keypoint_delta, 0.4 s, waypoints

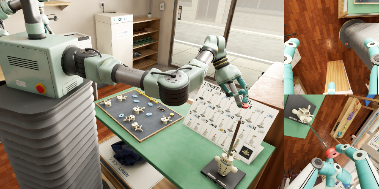R 387 390 650, 45 77 -46, 54 -64 -55, 29, tips 0 28 102, 20 6 149, -18 5 148. L -578 324 1206, 0 100 0, 94 0 -34, 142, tips 0 82 147, 71 -41 147, -71 -41 147. Base. Camera 778, 2 49 87, 100 -3 0

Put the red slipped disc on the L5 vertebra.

R503519484507490489489508503t500500499i489498496m512498496 L500500501 B500500500
